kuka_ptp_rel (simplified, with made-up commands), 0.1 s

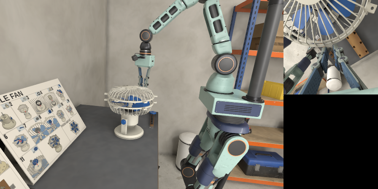R joints 6 17 2 117 -1 46 -71, 438 -32 231, -1 0 -100, 93 -38 -1, 16. Torso joints 427. Base. Camera 369 941 449, 7 -96 -26, -99 -10 7

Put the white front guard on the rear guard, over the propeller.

PTP_REL {A1 0.03, A2 0.81, A3 -0.02, A4 0.32, A5 -0.06, A6 -1.12, A7 0.00}
GRIP(0.0)
